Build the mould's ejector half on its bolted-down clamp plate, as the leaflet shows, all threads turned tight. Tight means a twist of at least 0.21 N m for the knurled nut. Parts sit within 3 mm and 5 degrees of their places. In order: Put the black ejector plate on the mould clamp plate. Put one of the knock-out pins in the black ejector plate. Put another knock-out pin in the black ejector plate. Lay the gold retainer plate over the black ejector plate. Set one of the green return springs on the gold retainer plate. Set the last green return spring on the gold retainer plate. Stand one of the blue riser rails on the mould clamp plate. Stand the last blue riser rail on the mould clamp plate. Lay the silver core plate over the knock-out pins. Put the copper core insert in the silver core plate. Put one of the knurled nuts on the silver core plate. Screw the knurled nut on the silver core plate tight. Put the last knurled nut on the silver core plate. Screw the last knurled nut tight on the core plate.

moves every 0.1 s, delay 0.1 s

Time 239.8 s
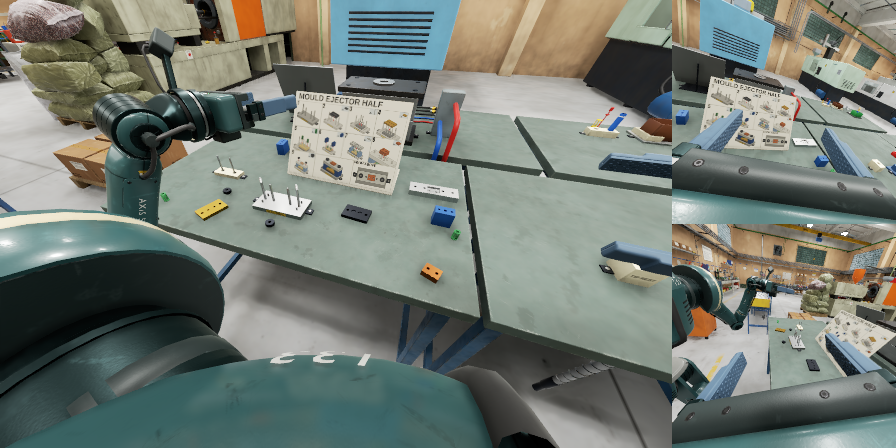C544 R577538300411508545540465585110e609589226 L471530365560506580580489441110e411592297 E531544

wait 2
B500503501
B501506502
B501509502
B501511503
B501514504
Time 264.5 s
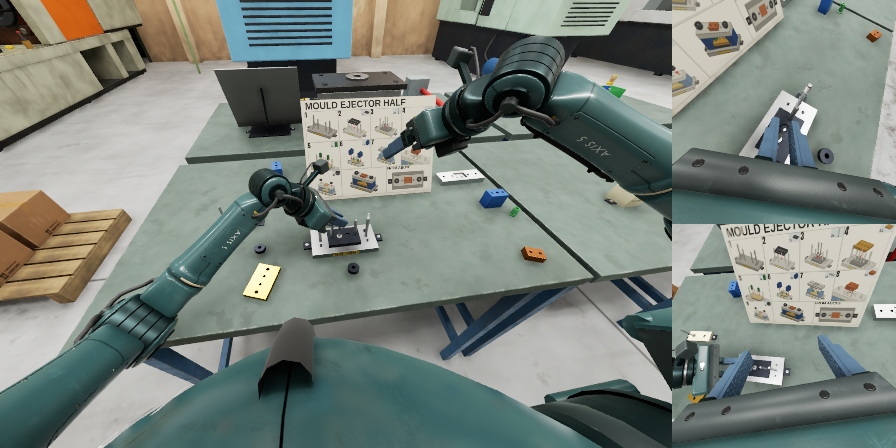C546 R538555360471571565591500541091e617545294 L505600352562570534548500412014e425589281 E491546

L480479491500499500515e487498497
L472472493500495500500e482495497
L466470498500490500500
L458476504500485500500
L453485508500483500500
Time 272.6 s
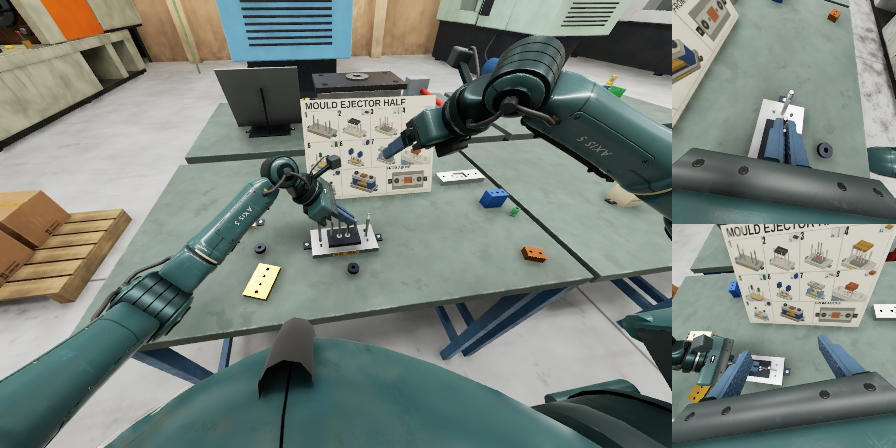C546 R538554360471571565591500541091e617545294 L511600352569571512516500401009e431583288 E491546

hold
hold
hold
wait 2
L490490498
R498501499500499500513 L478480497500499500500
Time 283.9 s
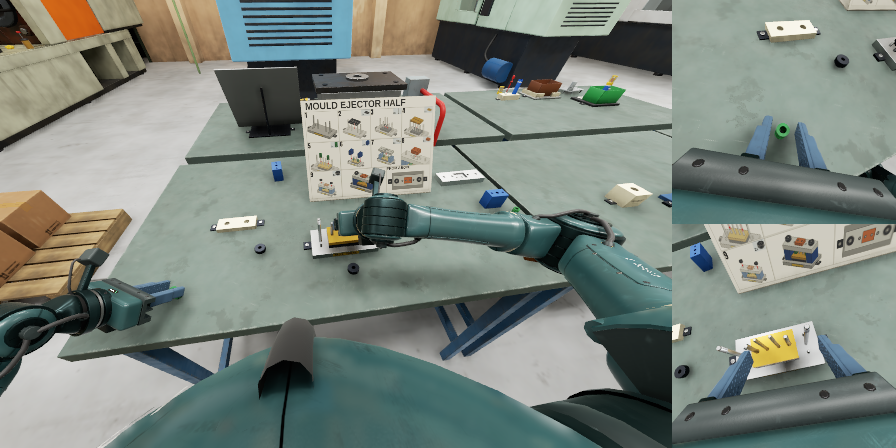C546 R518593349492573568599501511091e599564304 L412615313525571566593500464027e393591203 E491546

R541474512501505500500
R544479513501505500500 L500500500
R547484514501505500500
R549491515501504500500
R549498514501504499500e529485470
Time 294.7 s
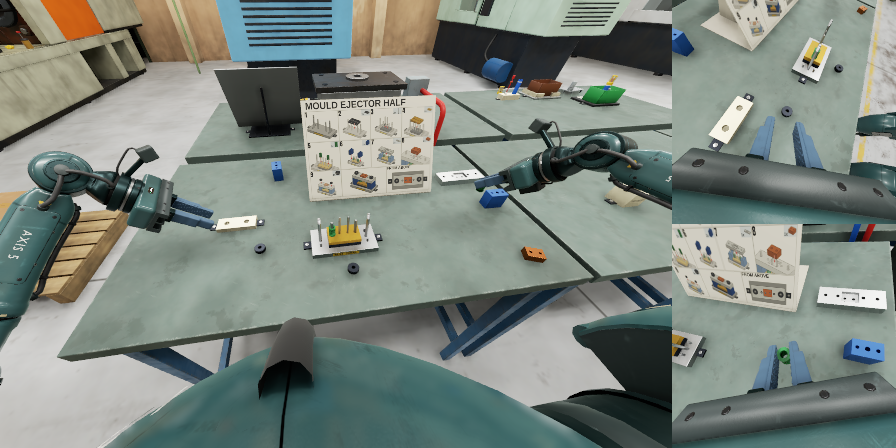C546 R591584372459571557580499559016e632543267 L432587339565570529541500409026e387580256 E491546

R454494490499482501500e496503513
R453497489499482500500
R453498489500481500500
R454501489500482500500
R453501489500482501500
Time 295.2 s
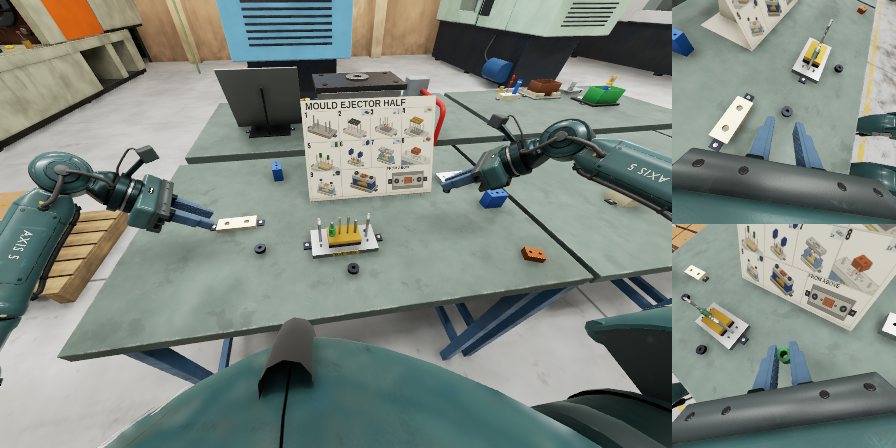C546 R565582366442571539555499584016e628546276 L432587339565571529541500409026e387580256 E491546

R453501489500482501500
R454503489500482500500
R454504489500482500500
R455505489500482500500
R456506489500482500500
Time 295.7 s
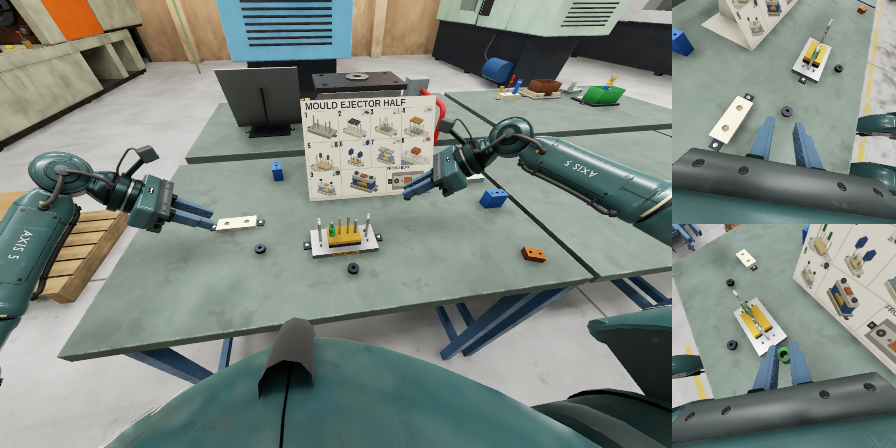C546 R539584360432571516522499597016e619553289 L432587339565571529541500409026e387580256 E491546

R455507488500482500500
R455508488500483501500e475508525
R458508489500484501500
R463507491501485500500
R474508493501489500500
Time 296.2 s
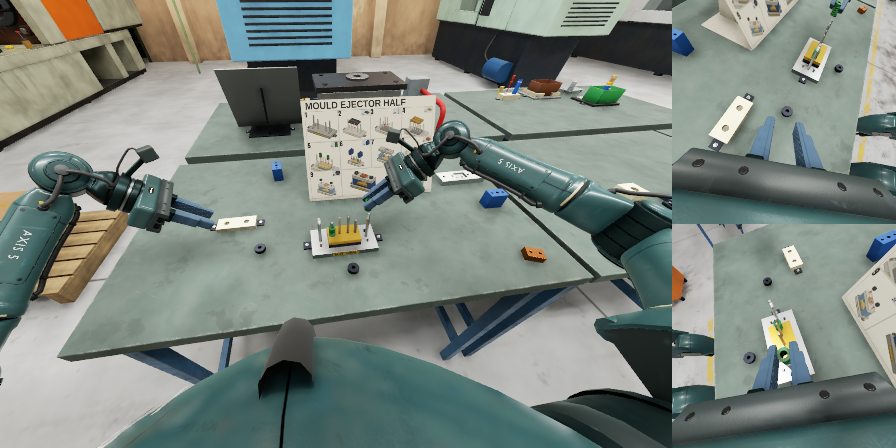C546 R515588353430571493490499599016e605558302 L432587339565571529541500409026e387580256 E491546

R489510497
R498509499
hold
hold
hold
hold
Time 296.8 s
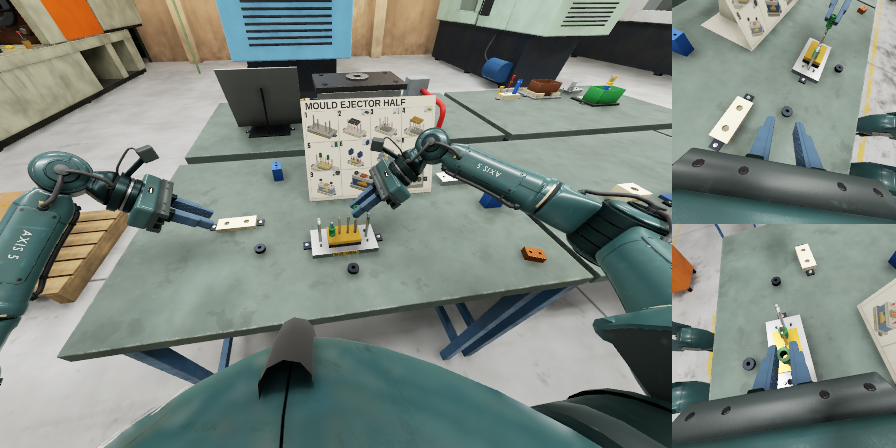C546 R512591352430571491486499599016e603560303 L432587339565570529541500409026e387580256 E491546

hold
R500506500
R500512500
R500515499
R500516500
R500521500
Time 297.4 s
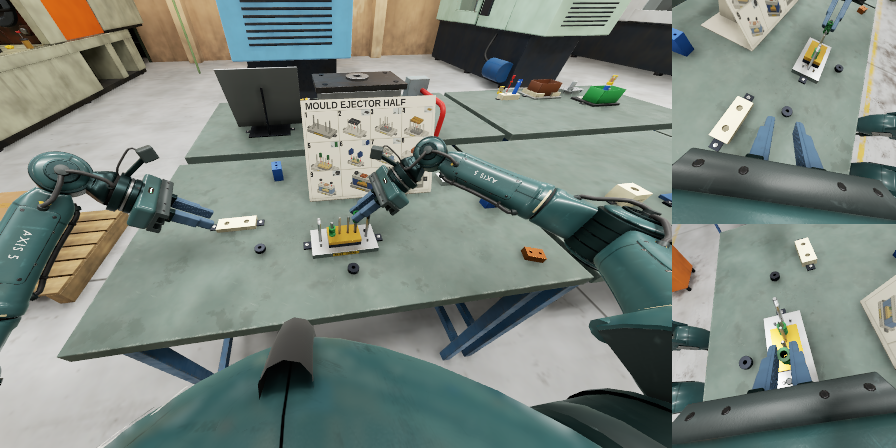C546 R512598352431571491486499599016e603562303 L432587339565570529541500409026e387580256 E491546

R500524500
R500519500
R500512500
R500506500
hold
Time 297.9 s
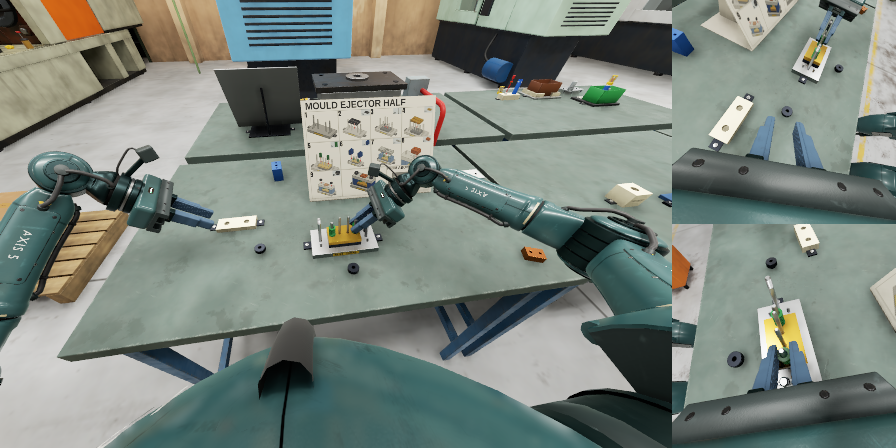C546 R512606352430571491486499599016e602566302 L432587339565570529541500409026e387580256 E491546

hold
hold
hold
R500501500500500500511
hold
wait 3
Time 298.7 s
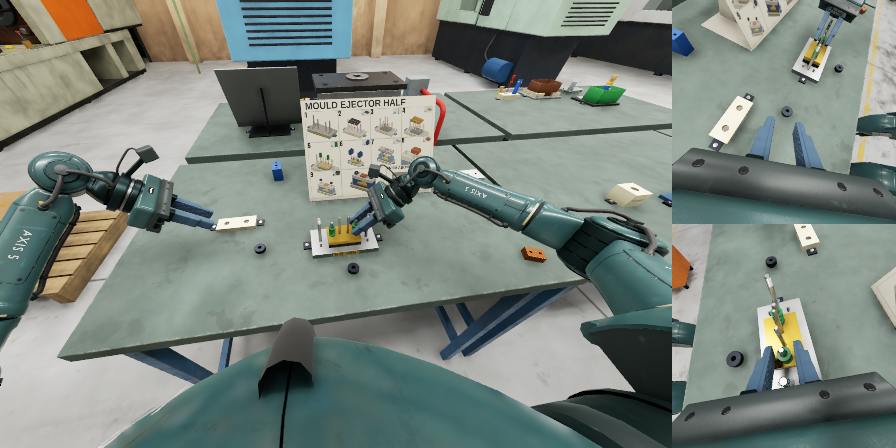C546 R512606352430571491486499599027e602566302 L432587339565570529541500409026e387580256 E491546

hold
R509490502
R517480503
R518471502500503500500
R515464502499507500500
R508457501499512500500
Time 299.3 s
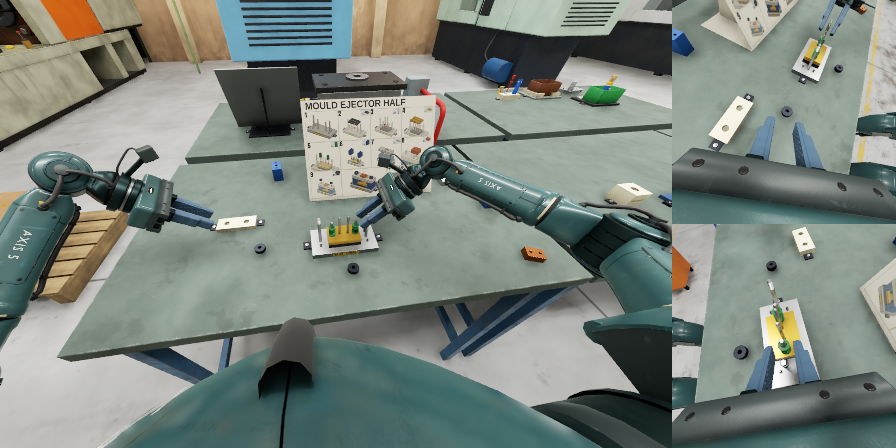C546 R518596353430571494489499599027e607560299 L431587339565570529541500409026e387580256 E491546

R502455500500515500500
R500454500500516500500
R499454500499516500500
R500455499499516500500
R500458497500516500500e506479498
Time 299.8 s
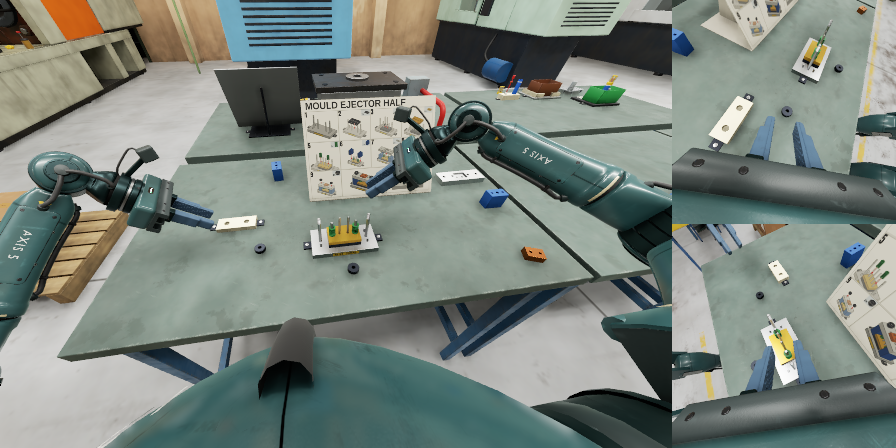C546 R520571353431571513519499598027e613550297 L432587339565570529541500409026e387580256 E491546

R500463492500517500500e507480496
R500469485499517500500e508483494
R499481474499516500500
R498493465500516500500
R498499467500513501500
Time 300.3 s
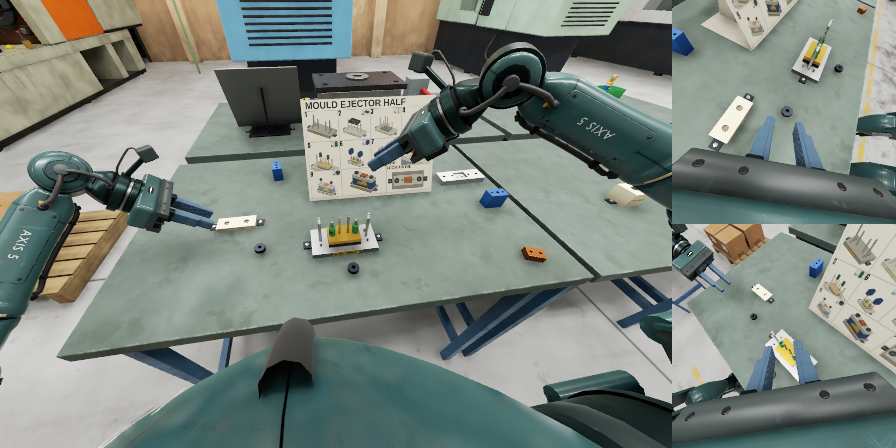C546 R520554344439571535548499587027e618541293 L432587339565570529541500409026e387580256 E491546

R499500475499509501500
R500500487499505500500
R500500496
hold
hold
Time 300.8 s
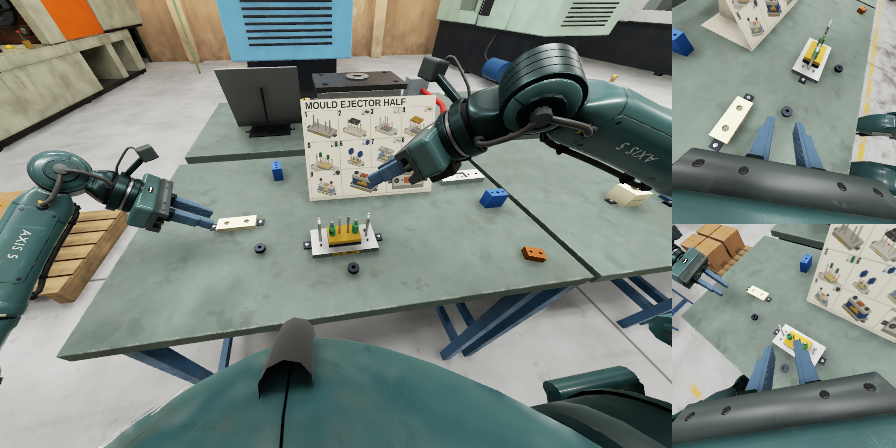C546 R519554335443571542559500581027e619540291 L432587339565570529541500409026e387580256 E491546

B500501497
B502504489
B503508477
B505512465
B507515454
B508518446
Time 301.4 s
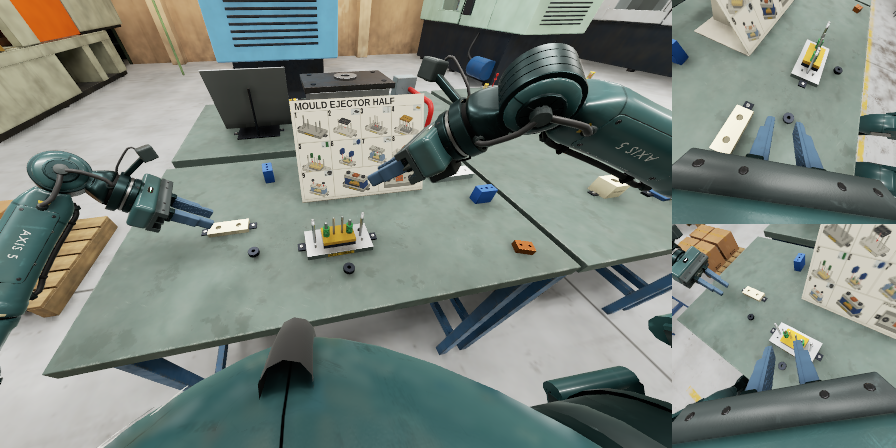C546 R519554335443571542559500581027e620540289 L431587339565570529541500409026e387580259 E491546

B509521438
B511523432
B512524427
B512524425
B511525425
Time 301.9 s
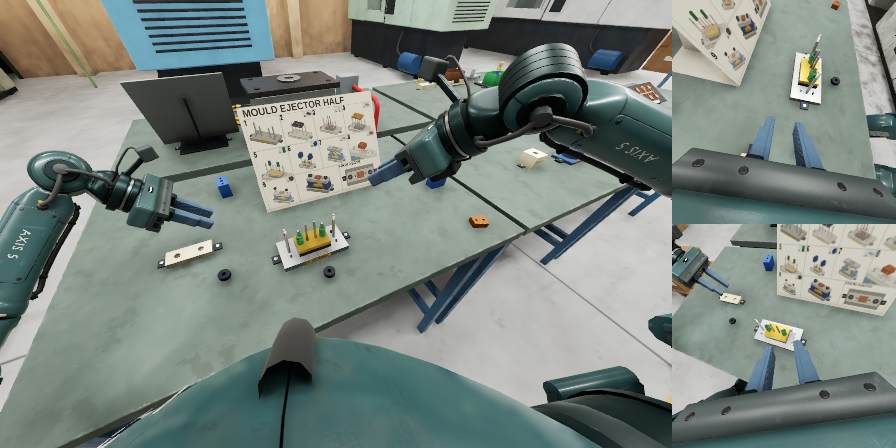C546 R519554335443571541559500581027e620540288 L432587339565571529541500409026e387580260 E491546

B511524427
B511523430
B510521436
B509519443
B507516452
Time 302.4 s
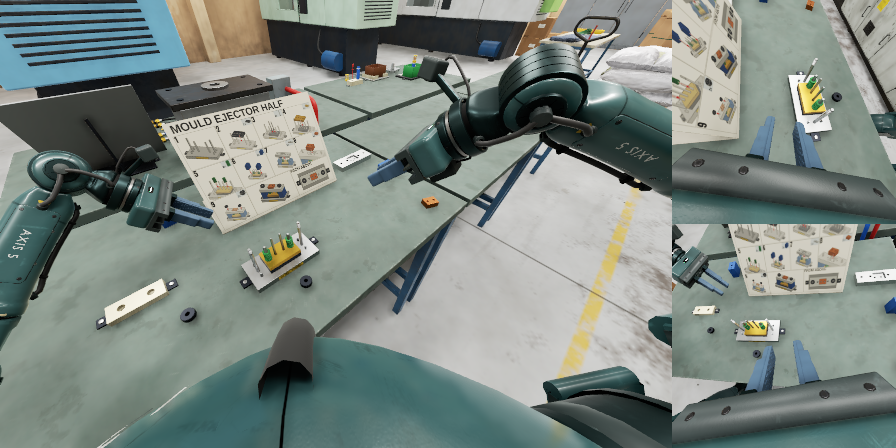C546 R519554335443571541559500581027e620540289 L432587339565571529541500409026e387580259 E491546

B505512463
B504508474
B502505486
hold
hold
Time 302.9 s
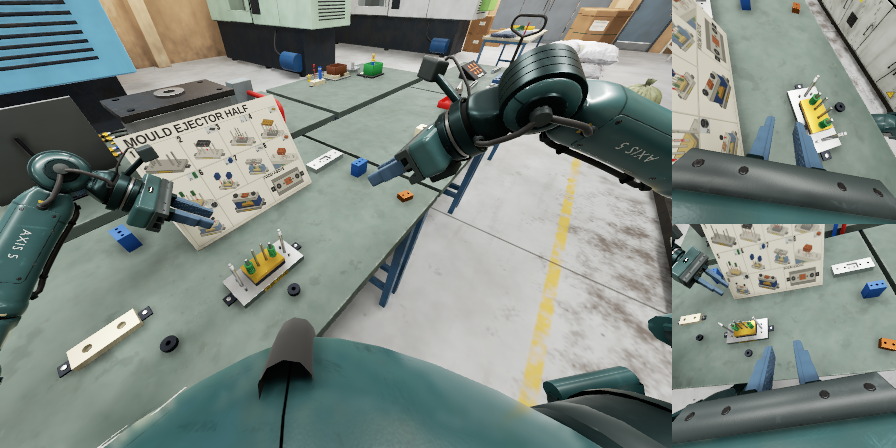C546 R519554335443571541559500581027e619540291 L432587339565571529541500409026e387580256 E491546

hold
hold
hold
hold
E507501
E529504
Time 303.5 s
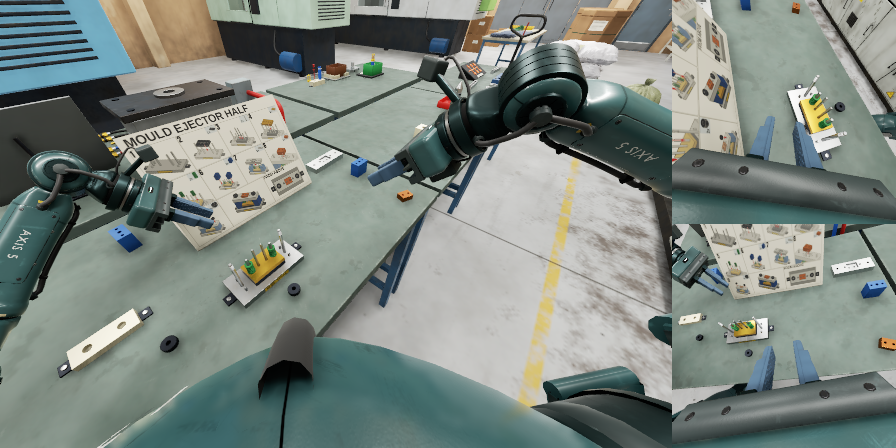C546 R520554335443571542559500581027e619540291 L432587339565570529541500409026e387580256 E491546

E557508
E576510
E575510
E552507
hold
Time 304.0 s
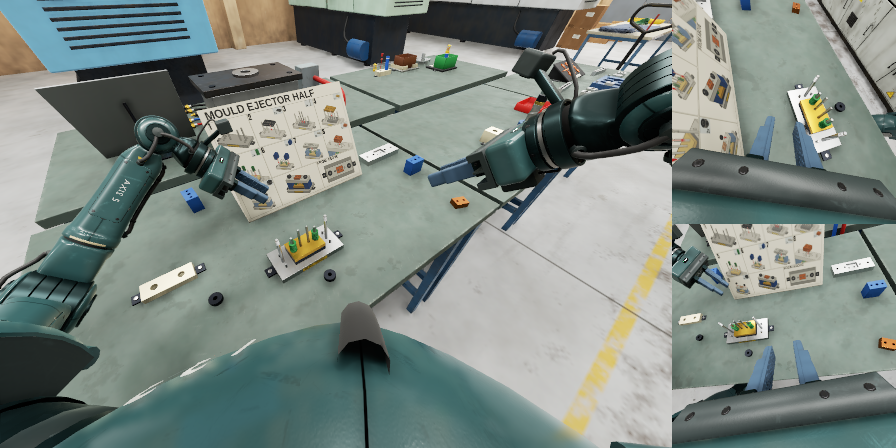C548 R551553325458571557581500559027e632539252 L469586356571570508511500401026e401579291 E509548

hold
hold
hold
hold
hold
L487493505500497500540
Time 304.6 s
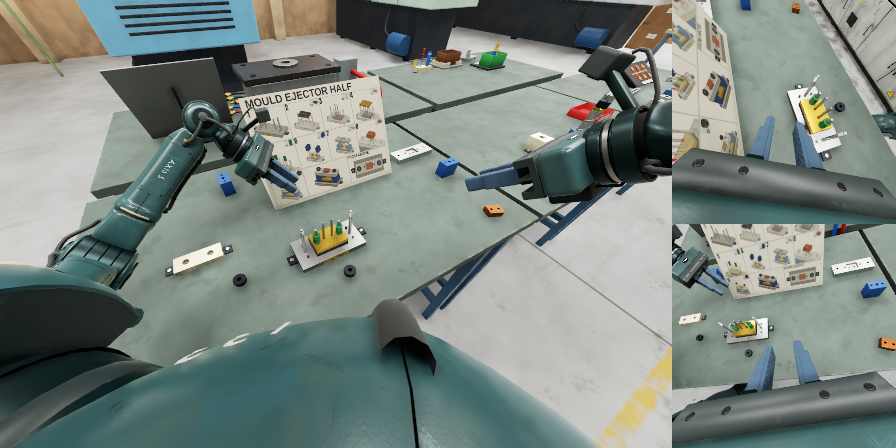C549 R557553322462571560584500554027e634539245 L477586358571570503505500400026e405579297 E513548

L473487511500494500540
L461486516500492500540
L454489519500490500539
L450494519500490500500
L449498519500490500500
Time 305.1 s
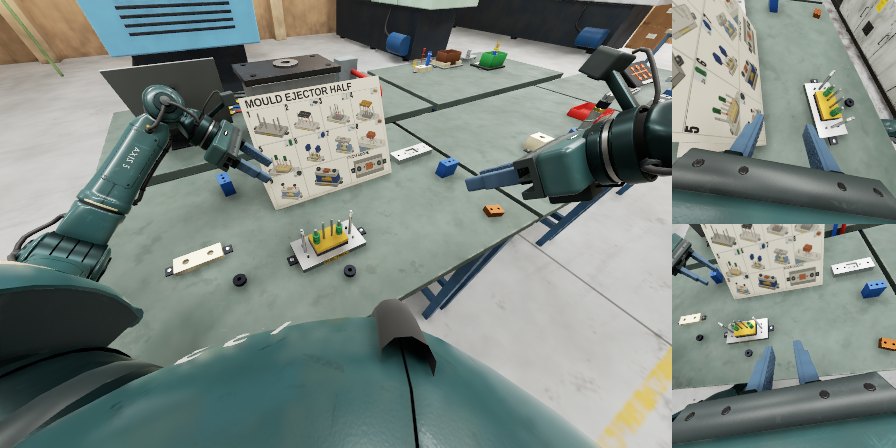C549 R557553322462571560584500554027e634539245 L455579366570570514520500402064e396573294 E513548

L449499520500490500500e489492493
L450500520500490500500e492492497
L452504523500490501500e495491501
L454507527500489501500e500492505
L457517526500489500500
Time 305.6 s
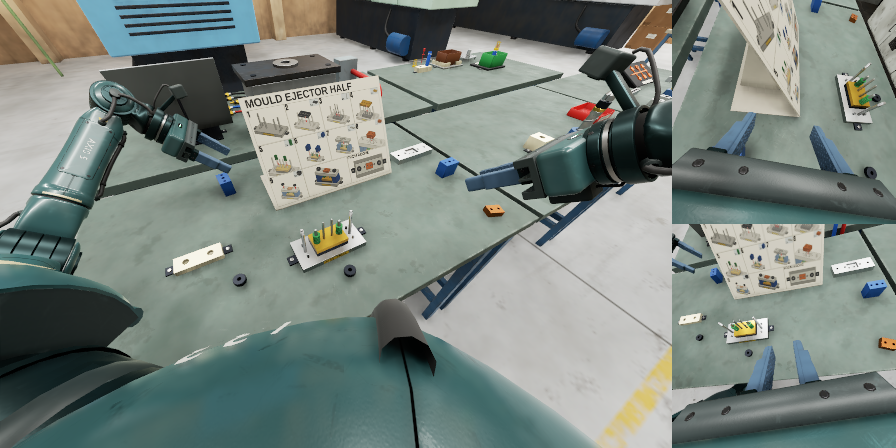C549 R557553322462571560584500554027e634539245 L427581379565571528539500408076e392568293 E513548

L459526523500490500500
L460530520500490501500
L465529517500491501500
L478527513500493501500
L492522509
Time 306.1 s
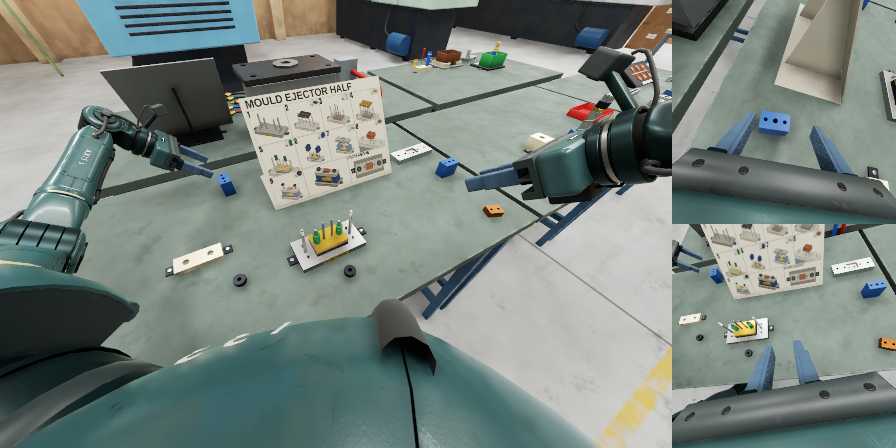C549 R557553322462571560584500554027e634539245 L407595388560571538554500416076e394567296 E513548

L499513505
L500504502
L500500500500499500500
hold
hold
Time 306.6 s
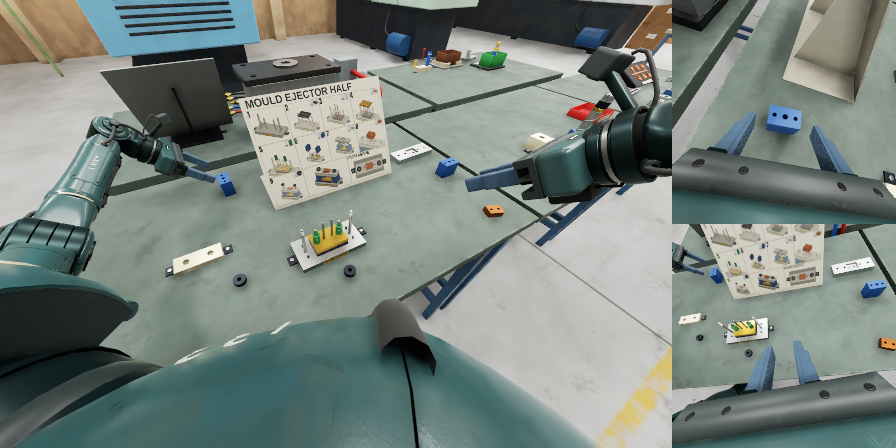C549 R557553322462571560584500554027e634539245 L407599390559571539555500417076e395568297 E513548

hold
L508507504
L515514508500499500500
L516516508
L511515506500499500490
L507514504
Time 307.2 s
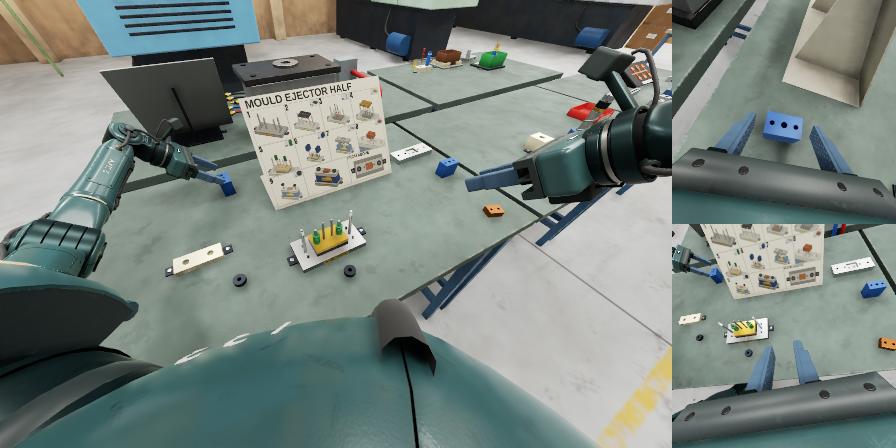C549 R557553322462571560584500554027e634539245 L412604392559571540556500417075e399571298 E513548

L504513502
L502509501
hold
hold
hold
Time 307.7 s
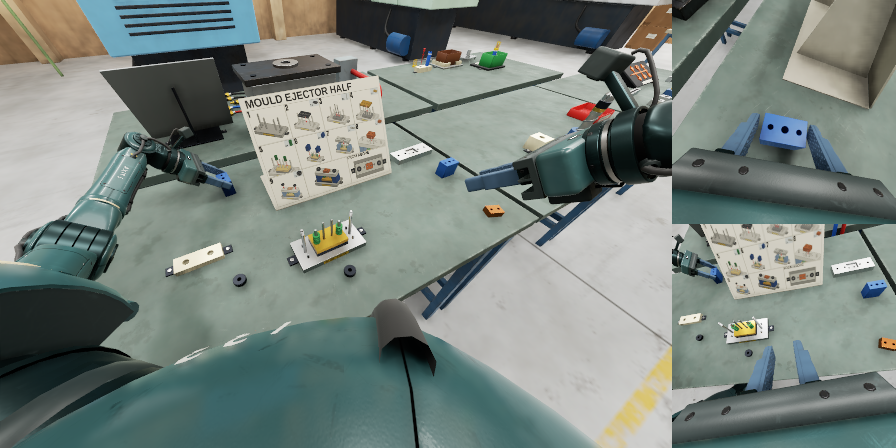C549 R557553322462571560584500554027e634539245 L414609394558571540556500417066e400572299 E513548

L500499500500500500460
L500500500500500500460
L500500500500500500460
L499500500500500500460
L500500500500500500490
L500500500500500500490
L501494499500500500490
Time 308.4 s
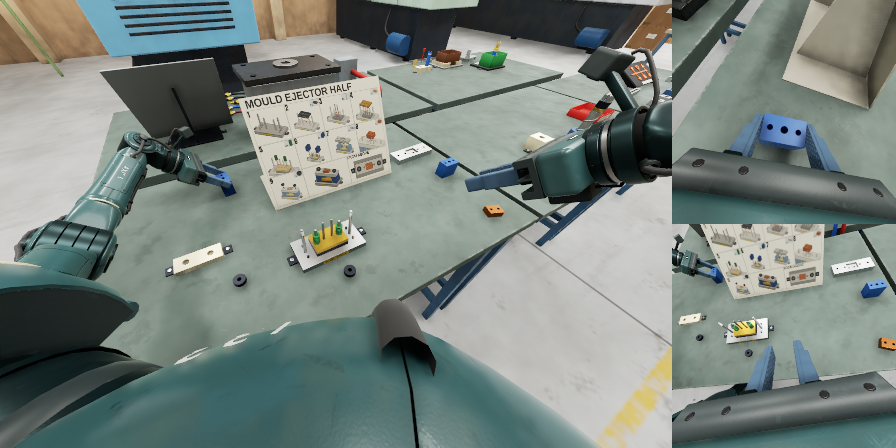C549 R557553322462571560584500554027e634539245 L414609393558571540556500417056e400572299 E513548

L503483497
L509471492501500500500
L518464482e485505481
L526464474501501499500e484506478
L529466472500502499500e484500480
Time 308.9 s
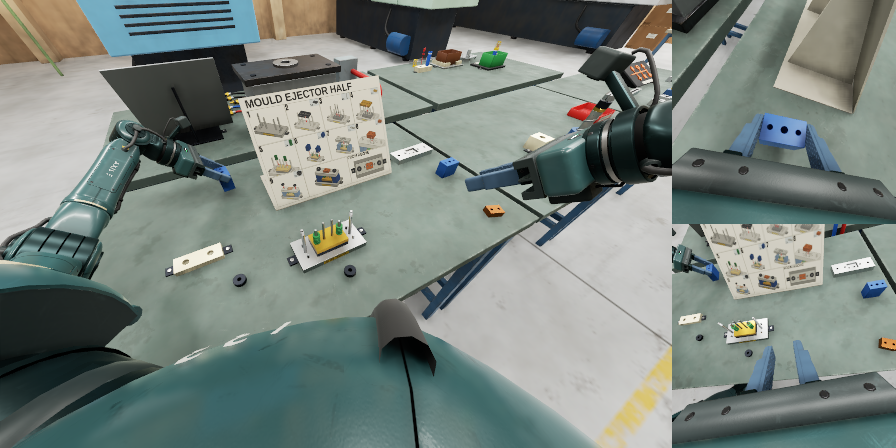C549 R557553322462571559584500554027e634539245 L420597388558571540556500417056e394573291 E513548

L530467471500502500500
L531469470
L533473469501502499500
L534477468
L535483467500502499500
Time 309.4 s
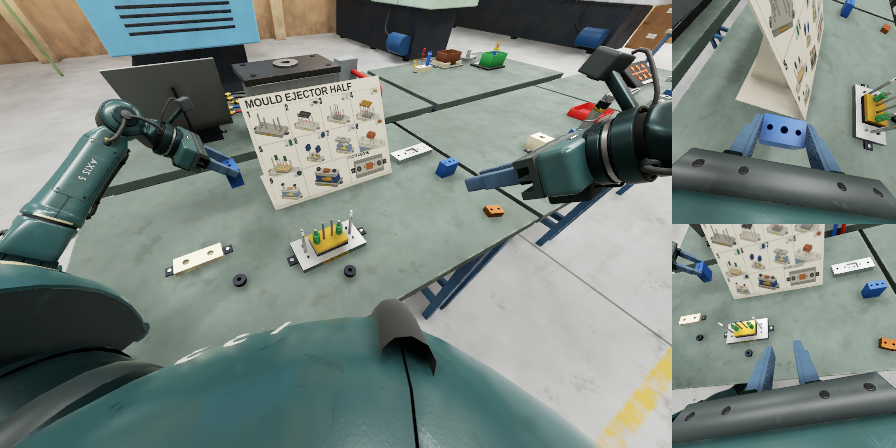C549 R557553322462571559584500554027e634539245 L438582371559571538554500416056e387571282 E513548

L537489466e496503490
L537493465500501500500e498506491
L537496465501501500500
L538497465501502500500
L538498465500502499500
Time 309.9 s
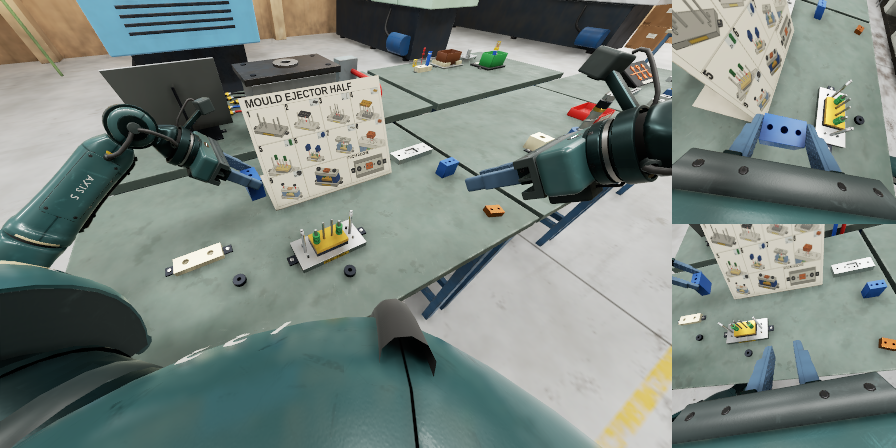C549 R557553322462571559584500554027e634539245 L458579352560571537552501414056e385573278 E513548

L538497465500502499500
L537498464
L534498467
L530500472500502500500
L521502480
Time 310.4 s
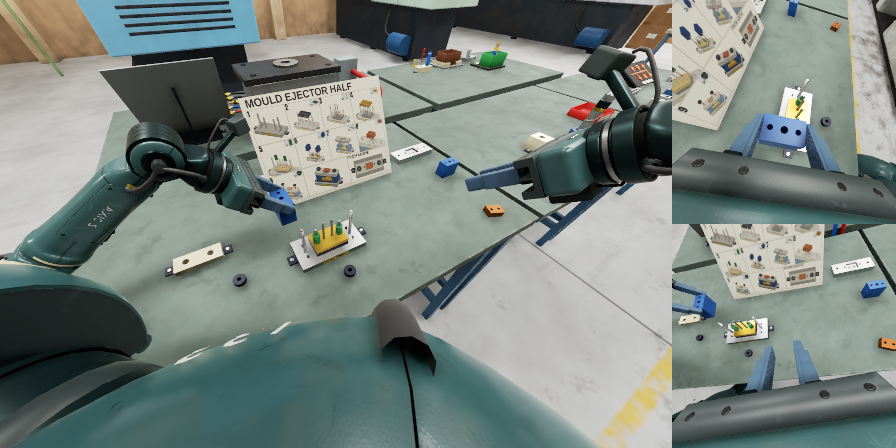C549 R557553322462571560584500554027e634539245 L479579334561571535550501413056e390577281 E513548

L509506491
L501506498500500499500
hold
L499499500
hold
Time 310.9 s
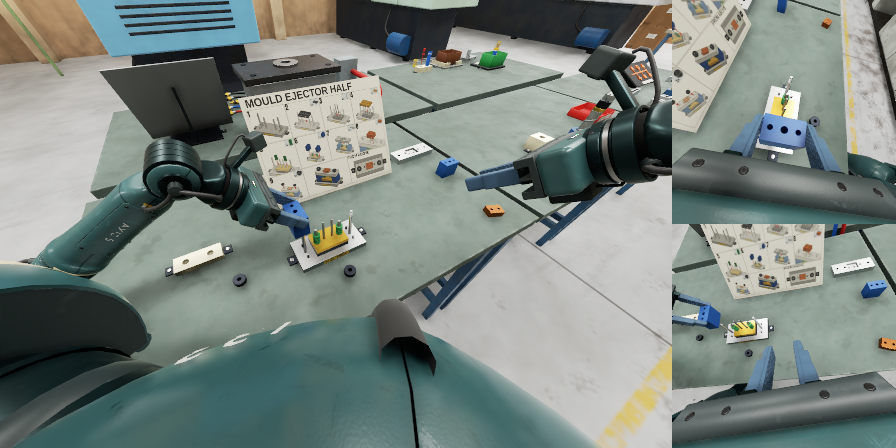C549 R557553322462571560584500554027e634539245 L483582330562571534549500413056e390579281 E513548

hold
hold
L503502500500501499500
L506505500
L505507499
L501507499
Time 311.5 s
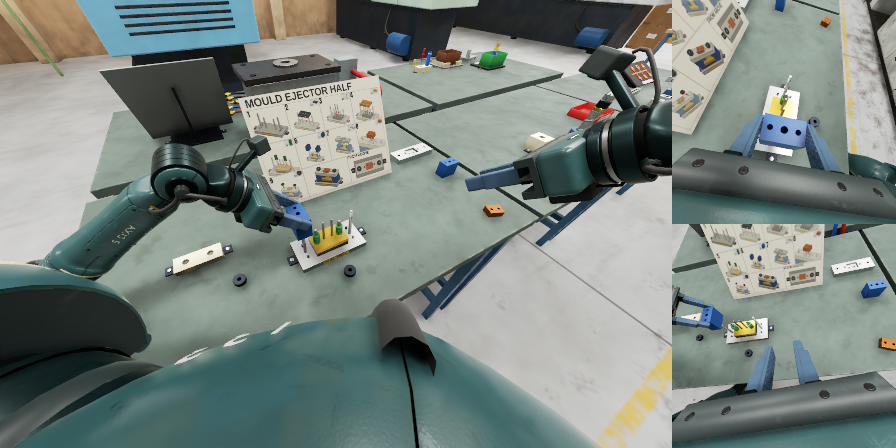C549 R557553322462571559584500554027e634539245 L484584330562571534548500412056e392580280 E513548

L499508499
L499507500
L500505500
L500503499
L500502499
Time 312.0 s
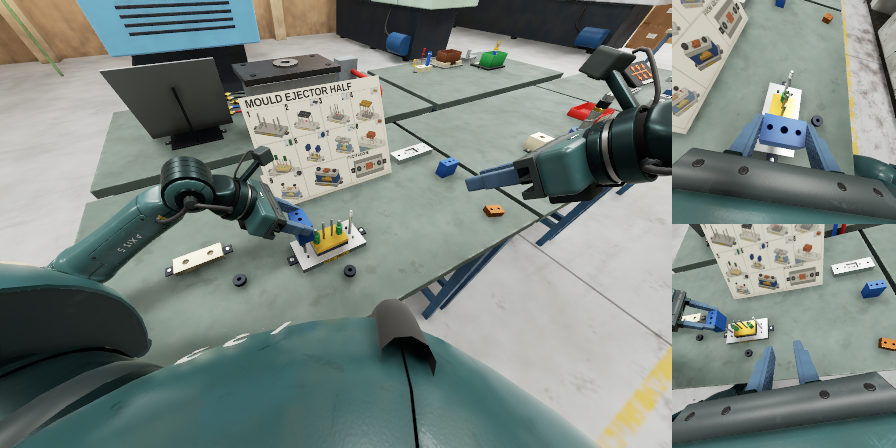C549 R557553322462571560584500554027e634539245 L484588330563570534548500412056e391581278 E513548

hold
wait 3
L499501498
L499500497
L499499497500501500500
L500497498
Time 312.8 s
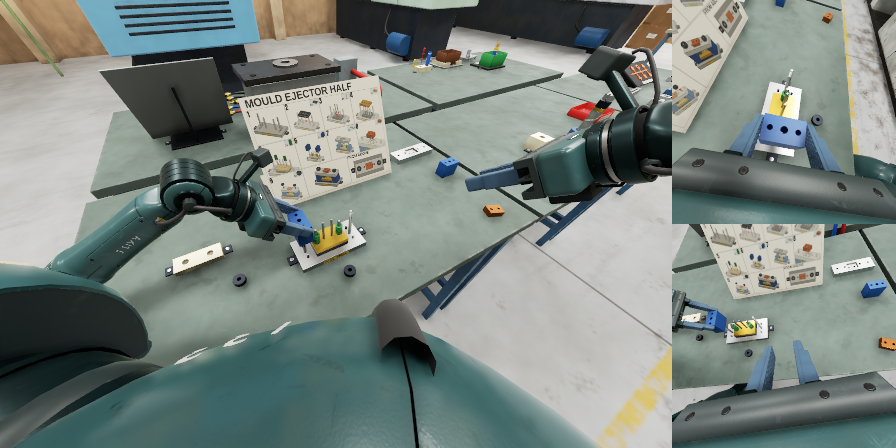C549 R557553322462571559584500554027e634539244 L484588330562570534548500412056e390581277 E513548

L502497500
L503497502
L500497503
L497497503
L498499501
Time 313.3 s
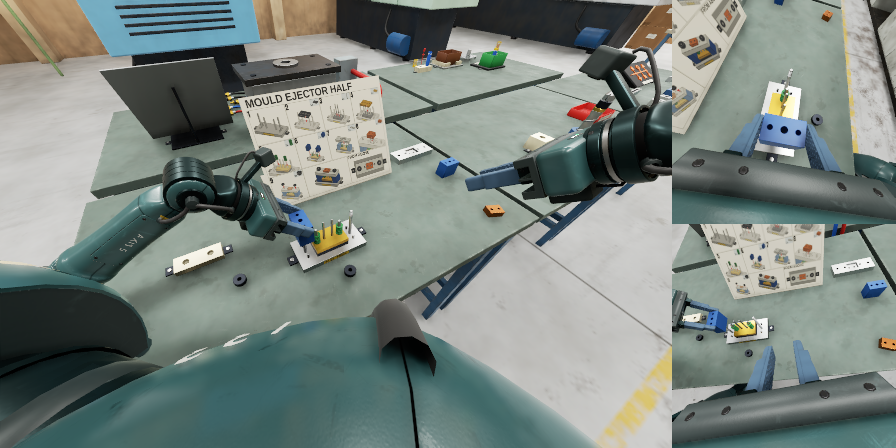C549 R557553322462571560584500554027e634539245 L484588330563571533547500412056e391581278 E513548

L500500499501499500500
hold
hold
hold
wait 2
L500510500
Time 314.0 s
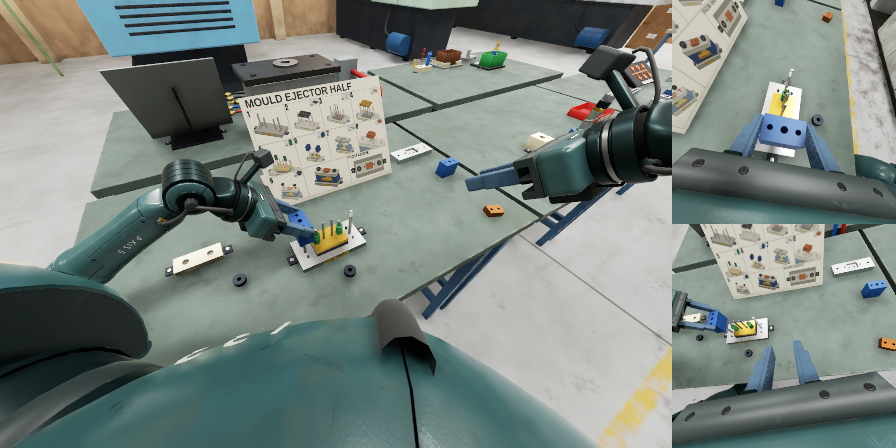C549 R557553322462571560584500554027e634539245 L484589330563570534547500412056e391581277 E513548

L500521499500500500500e502509488
L500526499e502510487
L500523500500500501500e500506490
L500518499
L500512499
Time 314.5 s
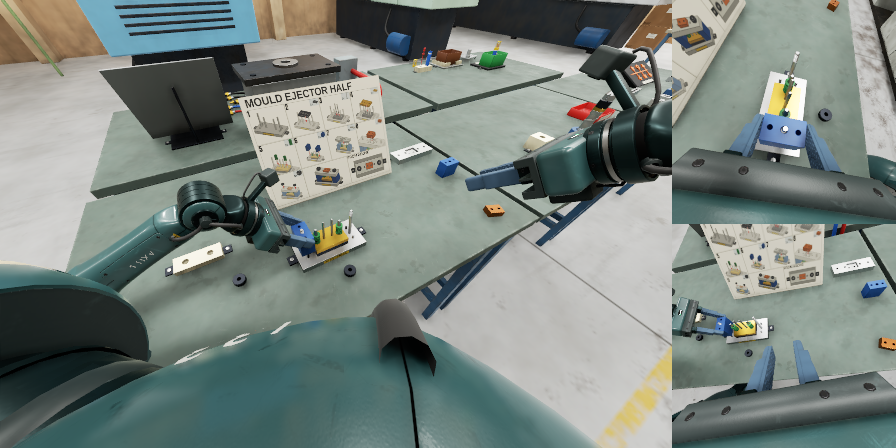C549 R557553322462571560584500554027e634539245 L484601330562571534547500412056e391585272 E513548

L499509499
L499507499
L500503500
hold
hold
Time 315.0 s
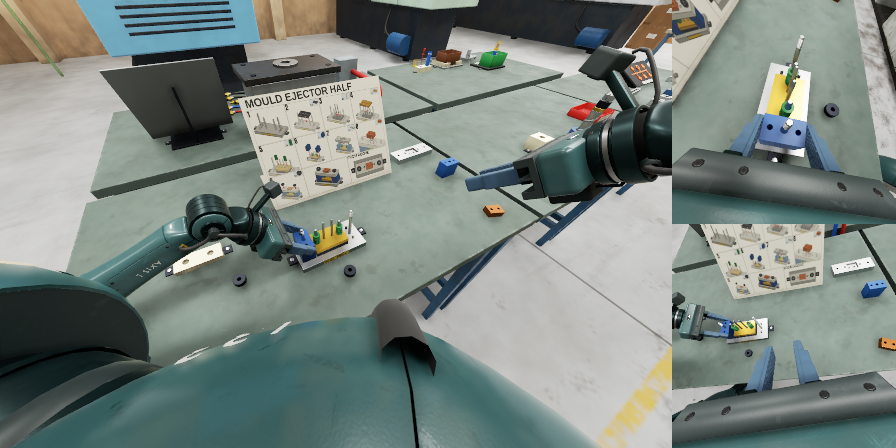C549 R557553322462571560584500554027e634539245 L484605330562571534547500412056e391586270 E513548

hold
hold
L500501500500500500512
hold
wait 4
L492492496
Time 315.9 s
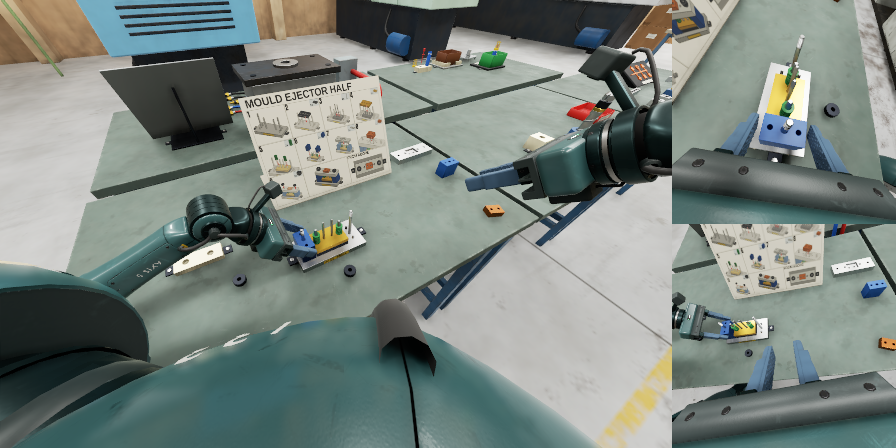C549 R557553322462571560584500554027e634539245 L484605330562571534547500412068e391586270 E513548

L484483491
L476479486500502500500
L471480483500505500500
L471484481499509500500e473464474
L472488480499511500500e485482468
